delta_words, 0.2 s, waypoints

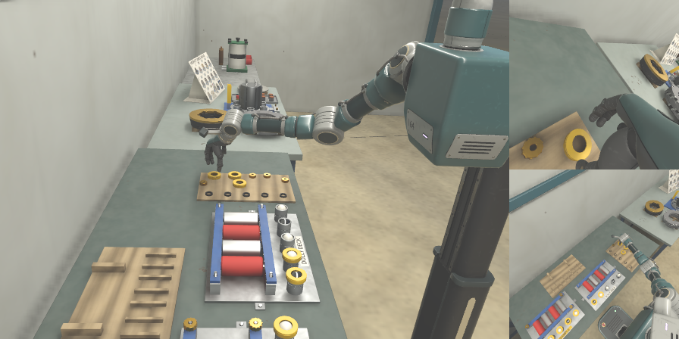R -115 633 1384, 0 100 0, -52 0 85, 57, tips 15 11 124, 24 83 125, 7 83 126, -10 40 66, -22 39 59. Base. Camera 693, 2 42 91, 100 -5 0

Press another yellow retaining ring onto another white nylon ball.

R left 1 down 6 tipaway 0 close 1t500500500i500501499m500500500r500500500l500500499 B500500500
